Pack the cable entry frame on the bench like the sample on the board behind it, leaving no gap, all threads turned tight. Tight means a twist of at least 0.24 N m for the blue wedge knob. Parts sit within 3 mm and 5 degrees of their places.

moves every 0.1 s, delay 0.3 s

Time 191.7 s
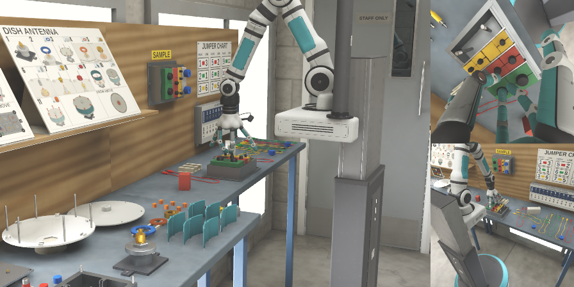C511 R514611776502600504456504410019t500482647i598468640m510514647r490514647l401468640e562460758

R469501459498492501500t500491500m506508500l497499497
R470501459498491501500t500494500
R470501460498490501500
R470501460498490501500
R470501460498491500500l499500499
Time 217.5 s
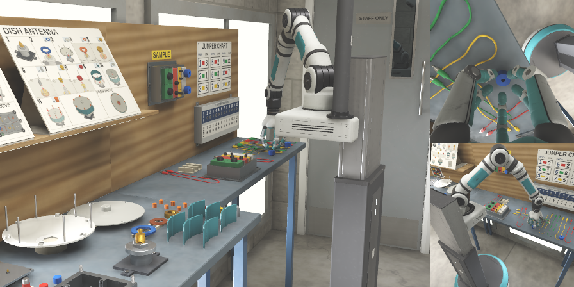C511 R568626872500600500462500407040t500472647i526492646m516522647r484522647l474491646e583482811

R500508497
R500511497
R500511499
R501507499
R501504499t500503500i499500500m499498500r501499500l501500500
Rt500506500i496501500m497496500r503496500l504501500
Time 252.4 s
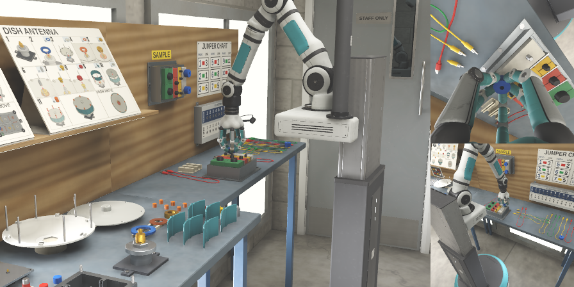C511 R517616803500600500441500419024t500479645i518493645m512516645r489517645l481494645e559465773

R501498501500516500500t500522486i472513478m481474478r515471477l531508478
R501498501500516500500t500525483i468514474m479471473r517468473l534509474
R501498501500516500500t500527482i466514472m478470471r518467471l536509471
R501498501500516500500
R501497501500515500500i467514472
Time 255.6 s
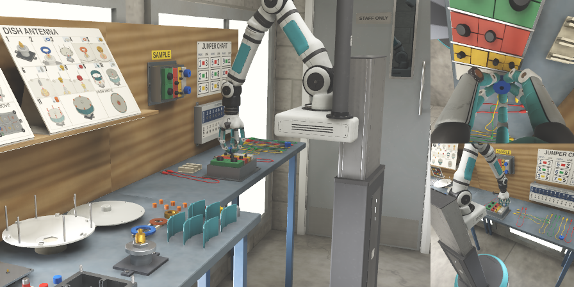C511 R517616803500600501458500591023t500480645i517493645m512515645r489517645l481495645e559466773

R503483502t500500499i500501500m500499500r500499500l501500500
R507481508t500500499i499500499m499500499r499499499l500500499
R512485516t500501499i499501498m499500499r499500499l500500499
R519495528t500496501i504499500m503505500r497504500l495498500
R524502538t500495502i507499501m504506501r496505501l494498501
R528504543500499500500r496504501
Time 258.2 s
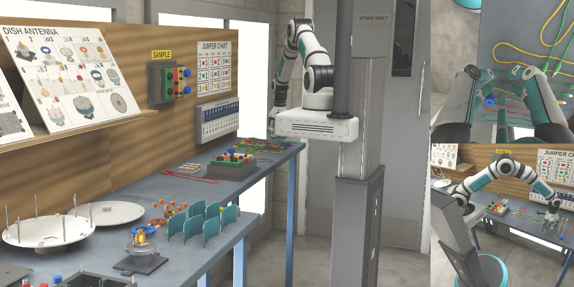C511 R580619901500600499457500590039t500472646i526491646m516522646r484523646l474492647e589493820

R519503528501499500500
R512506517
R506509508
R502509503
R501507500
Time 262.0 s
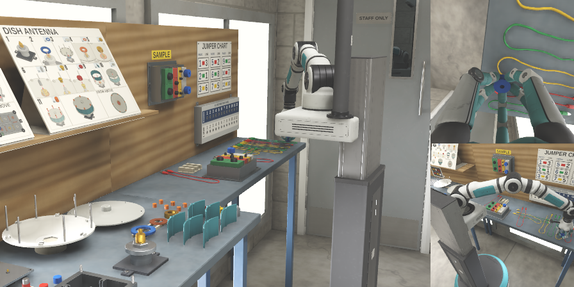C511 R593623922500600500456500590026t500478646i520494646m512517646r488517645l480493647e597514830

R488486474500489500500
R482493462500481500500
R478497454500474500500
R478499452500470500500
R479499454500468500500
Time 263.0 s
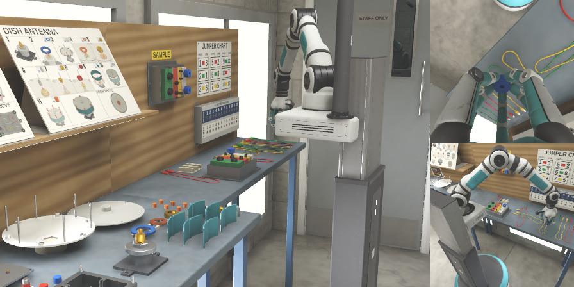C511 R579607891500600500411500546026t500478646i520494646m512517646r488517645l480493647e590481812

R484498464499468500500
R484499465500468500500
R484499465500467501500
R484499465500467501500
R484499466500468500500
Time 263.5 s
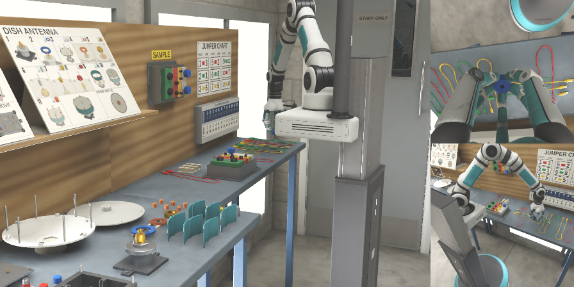C511 R569607871500600500401500485026t500479646i520494646m513517646r488517646l480494647e586472801

R484499466500467500500
R484499466500467500500
R484499465499468500500
R484499465499468500500
R484499464500467500500
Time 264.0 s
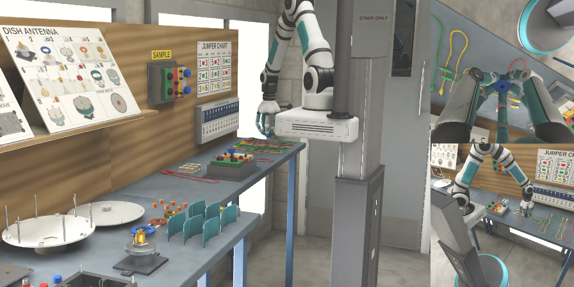C511 R561607854500600500425500434026t500479646i520494646m513517647r488517646l480494647e582465791

R483499463500467500500
R482499461500468501500
R482499460500468501500
R481499457499468500500
R479499455499468500500
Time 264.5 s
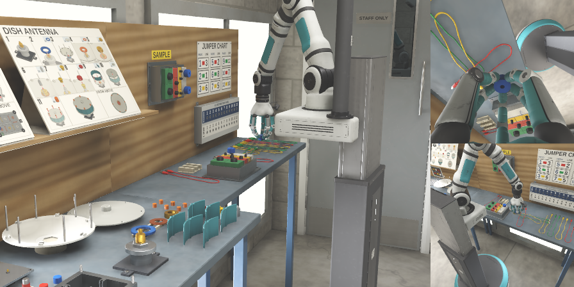C511 R550607833500600500484500401026t500479646i520494646m513517647r488517646l480494647e579461781

R478500454500470500500
R479500455500473501500
R483501462499480501500
R488503473499487500500i492502496r503495497l510502495
R493508485499494500500
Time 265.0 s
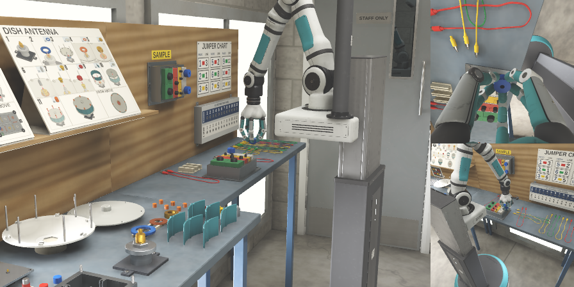C511 R539607809500600501543500410026t500479646i520494646m513517647r488517646l480494647e576457770

R498512494499498501500
R500508499
hold
hold
hold
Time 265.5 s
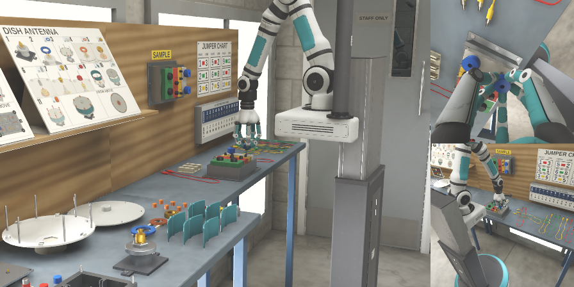C511 R533610796500600500563500422026t500479646i520493646m513517646r488517646l480493647e571458766

hold
hold
R501500501
R502500502
hold
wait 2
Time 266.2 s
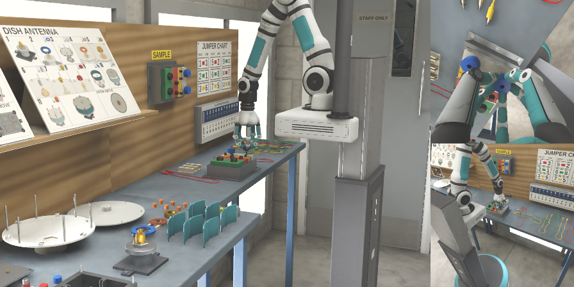C511 R533611796500600500563500422026t500479646i520493646m513517646r488517646l480493647e571458767

R501501501t500506497m495491495r503497498l510503495
R501502501
hold
R501501500
R501503500
R501504500
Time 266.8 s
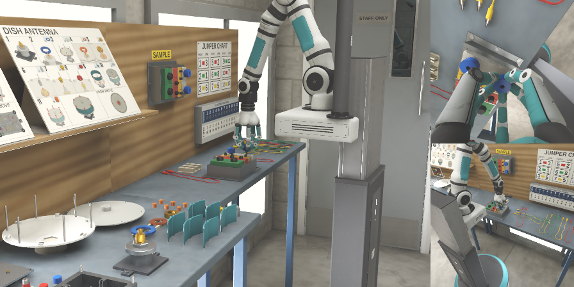C511 R533612796500600500563500422026t500479646i520493646m513517646r489517646l480493647e570458768

R501505500
R501506500
hold
hold
R502500501500522500500
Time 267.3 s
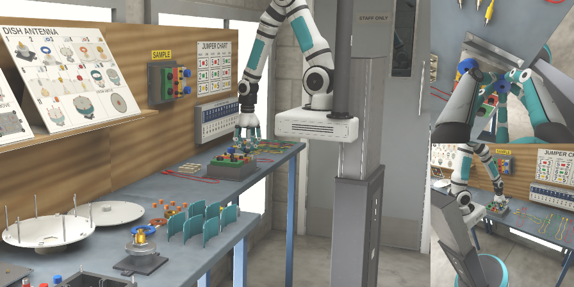C511 R533614796500600500563500422026t500479646i520493646m513517646r489517646l480494647e569459769

R502500501500543500500i491502496m494491495r503495497l511503495
R502500500500551500500
R502500500500552500500
R502500500500551500500
R502500500500551500500
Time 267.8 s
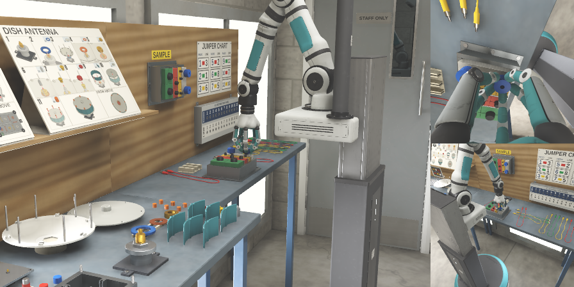C511 R533614796500600500535500406027t500479646i520493646m513517646r489518646l480494646e568460769

R502500500499551500500
R502500500499551500500
R502500500500551500500
R501500500500551500500
R501500500500551500500i492503496m493491495l511502495
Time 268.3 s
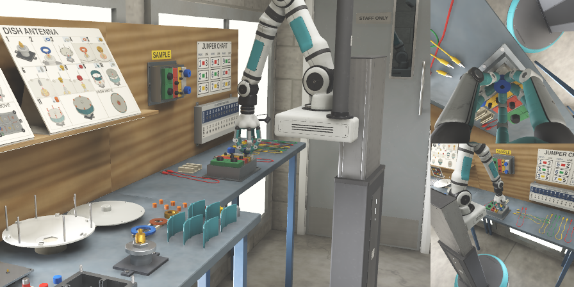C511 R533614796500600500443500418026t500479646i520493646m513517646r489517645l480494647e568460769

R501500500500551500500
R501500500500551500500
R501500500500551501500
R501500500500551501500
R501500500500552500500
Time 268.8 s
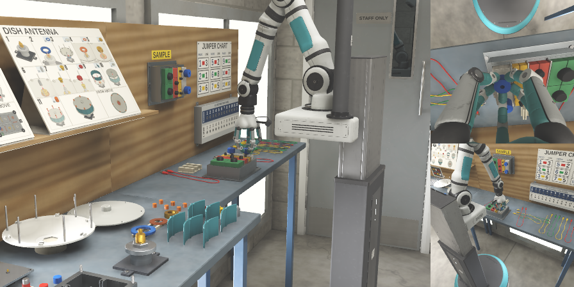C511 R533614796500600500400500501026t500479646i520494646m513517646r489517645l480494647e568460769

R501500500499551500500
R501500501500551501500
R501500501500551500500
R501500500500551500500i491504496r502495498
R501500501500551500500
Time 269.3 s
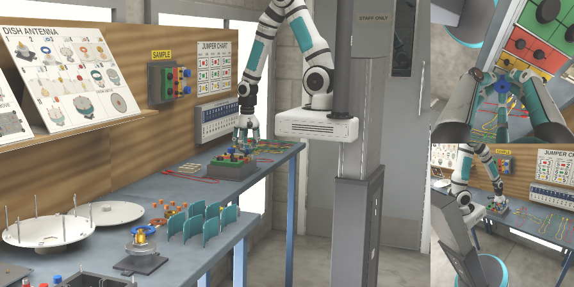C511 R533614796500600500444500583026t500479646i520494646m513518646r488517645l480494646e568460769

R501500501500551501500
R501500501500551501500
R501500501500551500500
R501500501500551500500
R501500501500551500500
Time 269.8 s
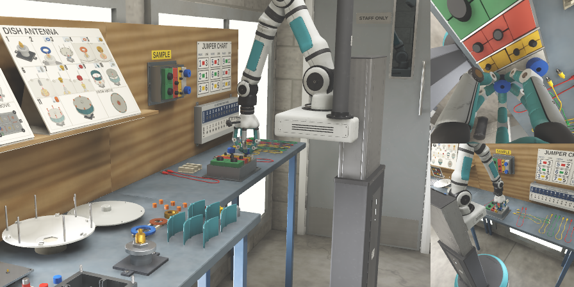C511 R533615796500600500537500593026t500479646i520494646m513517646r488517645l480493647e568460769

R501500501500551500500
R501500501500552500500t500504498i495502498m496495497r502498499l506502497
R501500501500553501500t500501500i499500500m500499500r501500500l501500500
R502500500500547501500t500499500i501500500m501500500r500501500l499500500
R502499500500526500500m501500500r499500500
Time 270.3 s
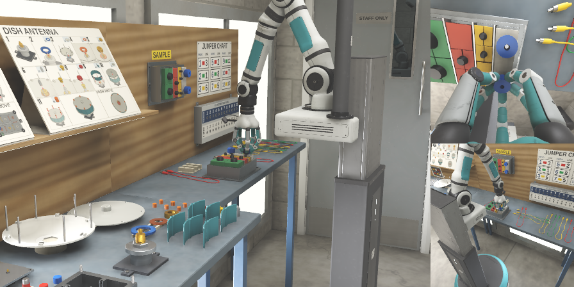C511 R533615796500600500598500522026t500479646i520494646m512517646r488517645l480493647e568460770

R501498500500508500500t500499500i501500500m500501500r499501500l499499500
Rt500499500i501500500m500501500
R501499500501493500500t500497499i503499499m501503499r498502499l498499499
R501499500501474500500
R501499500500457500500t500499500i502499500r499501500
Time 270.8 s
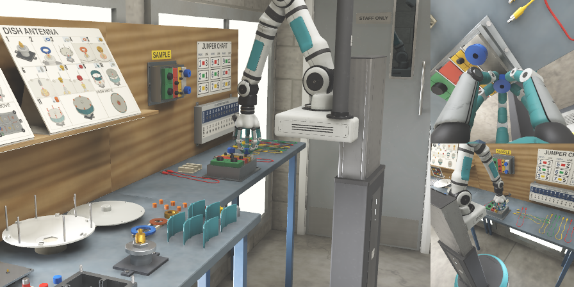C511 R533614796500600500591500460030t500477646i521493647m514518647r487518646l478493647e568460769

R501499500500450500500i502499500m501501500l498499500
R501499501500449500500t500500501i502499501m501501501r499501501l498499501
R501499500500449500500t500499501r499501501
R501500500500449500500
R501500500500449500500t500499500r499501501l499500500
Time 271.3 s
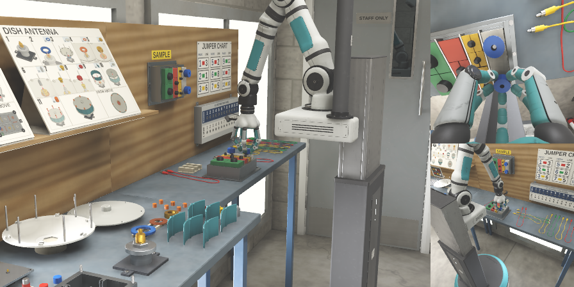C511 R533614796500600500599500514035t500474646i524492646m515521646r486520646l476492646e568460769

R501499500500449500500
R501499500500449500500
R501499500500449500500
R501500501500449500500
R501500501500449500500
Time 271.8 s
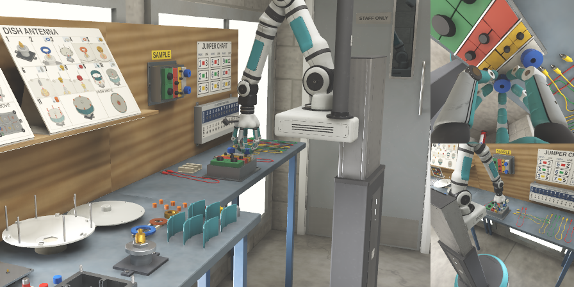C511 R533614796500600500545500589037t500473647i525492647m516522647r485521647l475491647e568460769

R501499500500449500500
R502499500500449500500
R502499500500449500500
R501499500500449500500
R501499500500449500500
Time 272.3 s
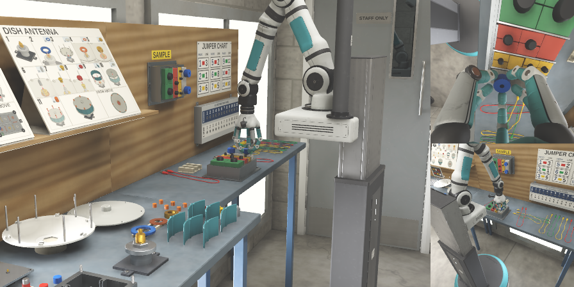C511 R533614796500600500451500587037t500473647i525492647m516522647r484521647l474491647e568460769

R501500500500449500500
R501500500500449500500
R501499500500449500500
R501499500501449500500
R501499500501450500500
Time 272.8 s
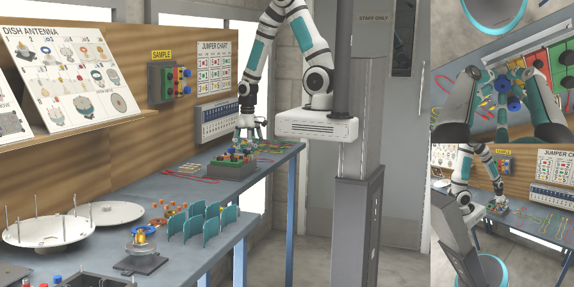C511 R533614796500600500400500509037t500473647i525492647m516522647r484521647l474491647e568460769

R501499500500450500500
R501500500500449500500
R501500500500449500500
R501499500500449500500
R501499500500449500500m500499500r501499500l501501500
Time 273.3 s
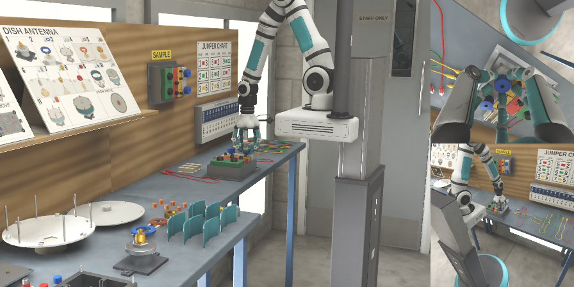C511 R533614796500600500436500423037t500473647i525492647m516522647r484521647l474491647e568460769

R501499500500449500500t500504500i497501500m498496500r503496500l504502500
R501499500500449500500t500505500i495502500m497496500l505502500
R501499500500457500500m497496500l505501500
R501500500500477500500t500502499i496501498m497496498r503496498l505501498
Rt500505498i492502496m495493496r506492496l509503496
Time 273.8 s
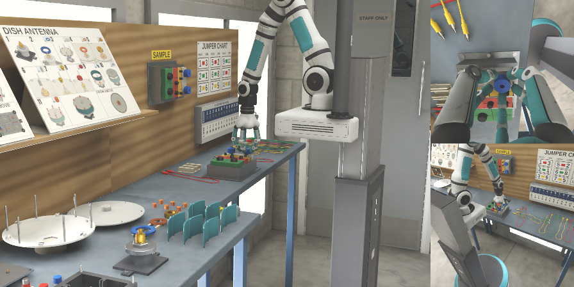C511 R533614796500600500527500404036t500474647i525492647m515521647r485521647l475492647e568460769

Rt500506497i491503495m494492495r507491495l510504495
R501499501500500501500
Ri491502496
R501499501500500500500
Rl509503495
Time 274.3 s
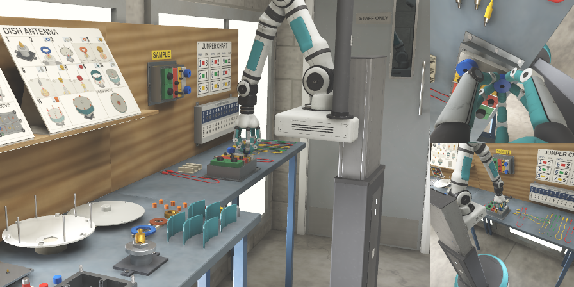C511 R533614796500600500562500422026t500479646i521494646m512517646r488516646l480493646e568460769

hold
R501499500500508500500
R501499500500528500500
R502499501500544500500
R502499501500550500500
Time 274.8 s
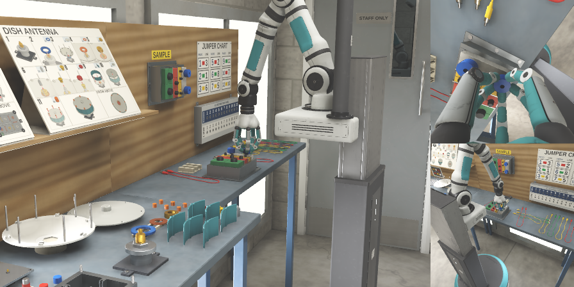C511 R533614796500600500562500422026t500479646i521494646m512517646r487516646l480493646e568460769

R501499500500551500500
R501499500500551500500
R502499501500551500500
R502499500500551500500
R502499500500551500500
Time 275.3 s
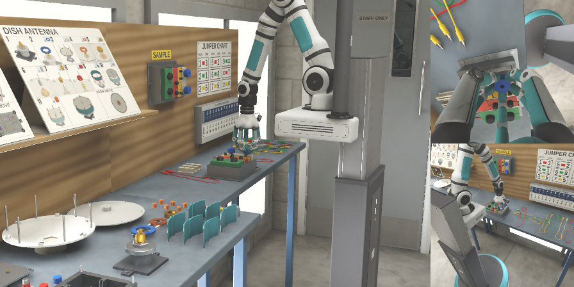C511 R533614796500600500491500400026t500479646i521493646m513517646r488517646l480493646e568460769

R502499500500552500500i492503496m493494496r505492495l509501496
R502499500500552500500
R502499500500551500500
R502499500500551501500
R501499500500551501500
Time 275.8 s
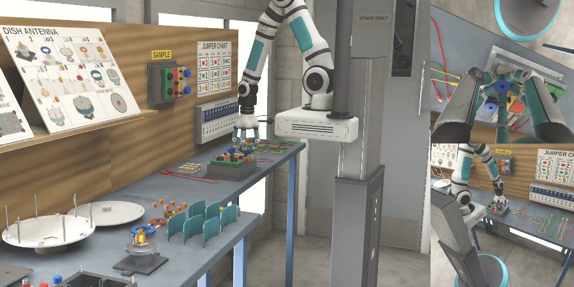C511 R533614796500600500413500451026t500479646i521493646m513517646r488517646l480493646e568460769

R501499500500551500500
R501499500500551500500
R501499500500551500500
R501499500500551500500
R501499500500551501500
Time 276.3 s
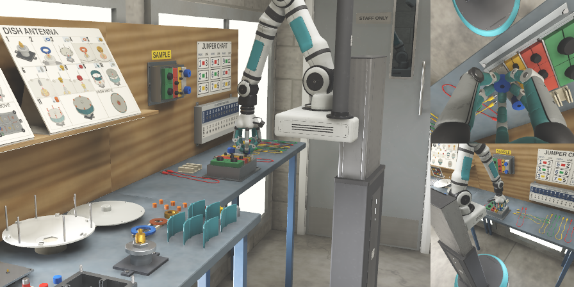C511 R533614796500600500410500544025t500479646i521494646m512517646r488516646l480493646e568460769

R501499500500551501500
R501499500500551500500
R501499500499551500500
R501499500500551501500
R501499500500551500500
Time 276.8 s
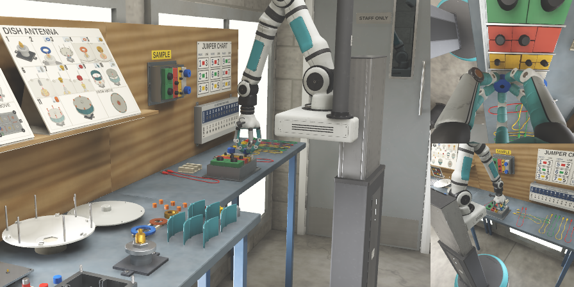C511 R533615796500600500476499597025t500479646i521494646m512517646r488516646l480493646e568460769

R501499500500551500500
R501499500500551500500
R501499500500551500500
R501499500500551501500t500504498i493502497m494495497r505493496l508502496
R501499500500551501500t500502499i497501498m497498498r502497498l504501498
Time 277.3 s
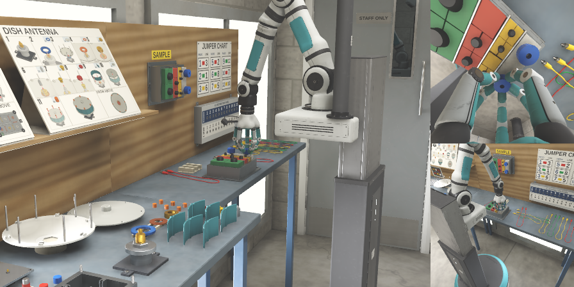C511 R533615796500600500574500568025t500479646i521494646m512517646r488516646l480493646e568460770

R501499501500551500500t500499500i501500500m501500500r499500500l499500500
R501499501500542500500
R501499500500521500500t500499500i501500500m501501500r500501500
R501499500500506500500t500499500i501500500m500501500r500501500l500499500
Rt500498500i502499500m500502500r499502500l499499500
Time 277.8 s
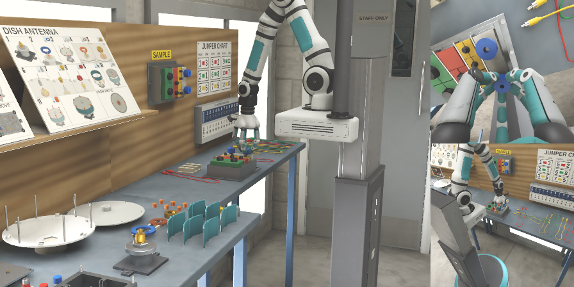C511 R533615796500600500597500478027t500478646i521494646m513517646r487517646l479492646e568460770

R501499500500490500500t500498500i502499500m501503500l498498500
R501499500500469500500m501502500
R501499500500454500500t500498500i502499500m501502500r498502500l498499500
R501500500500450500500m501502500l498500500
R501500500500449500500i502499501r499502500
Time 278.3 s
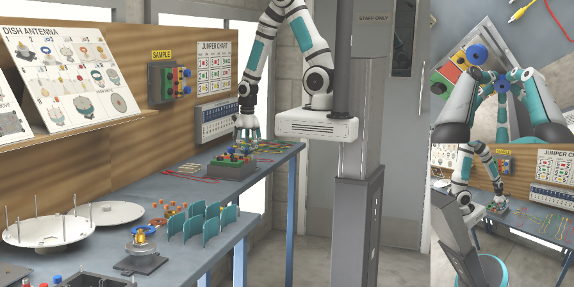C511 R533614796500600500594500465031t500476646i523493646m514519646r486519646l477492647e568460769

R501499500500449500500t500499501l499501500
R501499500500449500500
R502499500500449500500
R502499500500449500500
R501499500500449500500
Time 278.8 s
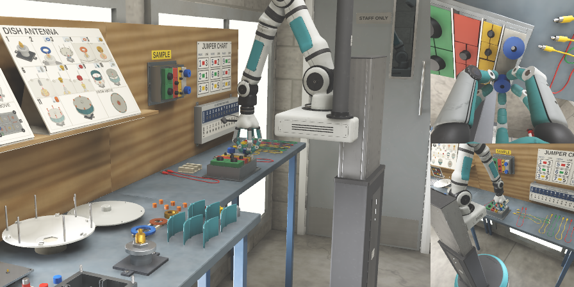C511 R533614796500600500584500554036t500474646i525492646m515521646r484521646l475491647e568460769

R501500500500449500500
R501500500500449500500
R501499500500449500500
R501499500500449500500
R501499500500449500500
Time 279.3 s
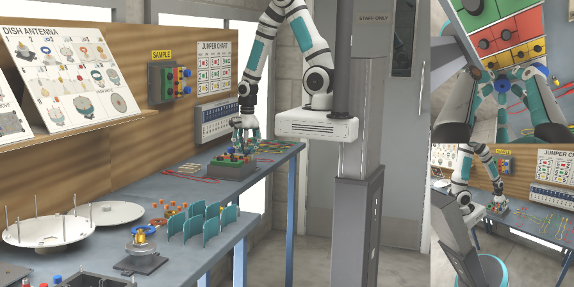C511 R533614796500600500503500600037t500473647i526492647m515522646r484521646l474492647e568460769

R501500501500449500500
R501500501500449500500
R501499500500450500500
R501499500500450500500
R501499500500449500500
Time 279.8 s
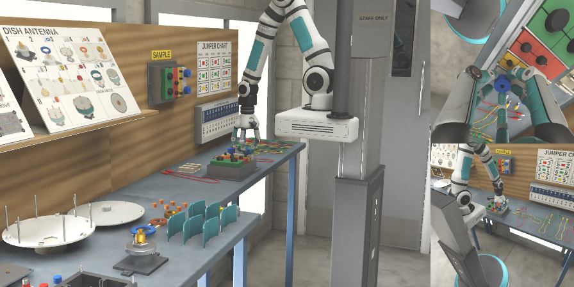C511 R533614796500600500426500567037t500473647i526492647m515522646r484521646l474492647e568460769

R501499500500449500500
R501499500500449500500
R501500500501449500500
R501500500501449500500
R502499500500449500500
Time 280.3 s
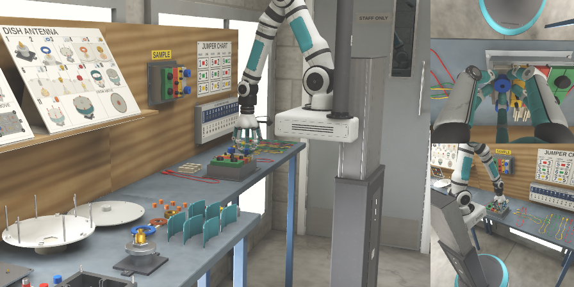C511 R533614796500600500405500468037t500473647i526492647m515522646r484521646l474492647e568460769

R502499500500449500500
R501499500500449500500
R501499500500449500500t500502500i499500500r500499500l501500500
R501500500500449500500t500505500i495501500m498497501r502497500l504501500
R501500500500449500500t500505500r503496500l505501500
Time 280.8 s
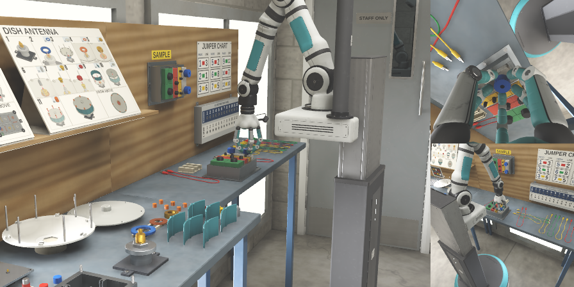C511 R533614796500600500473500404037t500473647i526492647m515522646r484521646l474492647e568460769

R501499500500461500500i495502500m498496500l505502500
R501499500500481500500t500503499i497501499m498497499r502498499l503501499
Rt500506497i493503496m496494496r505494496l507502496
Rt500508496i491503495m494493495r507492495l509503495
Rt500506497i493502496m496495496r506494496l507502496
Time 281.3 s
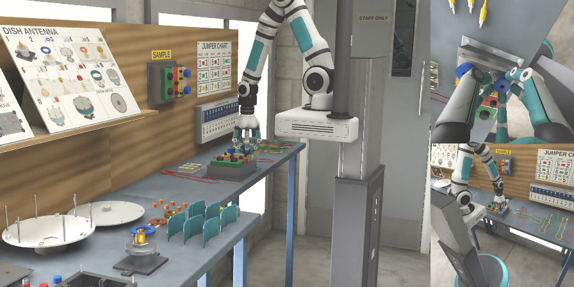C511 R533614796500600500559500419030t500478647i522493647m514519647r486519647l478493647e568460769

R502499500500512501500t500504498i494501497m497496498r505495497l504502498
R502499500500532501500
R501498500500546500500l505501498
R501499500500551500500t500505498i494503498m496496498l506501498
R501499500500551500500t500506497i493504496m495495497r505493496l507501497
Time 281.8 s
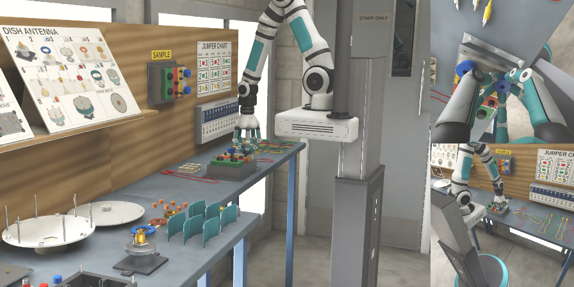C511 R533615796500600500557500418027t500480646i520493646m513517645r487518646l480494646e568460770

R501498500500551500500t500507497i492504496m494495497r505492496l508501497
R501499500500551500500l508501496
R501499500500551500500
R501499500500551500500t500506497
R501499500500551501500
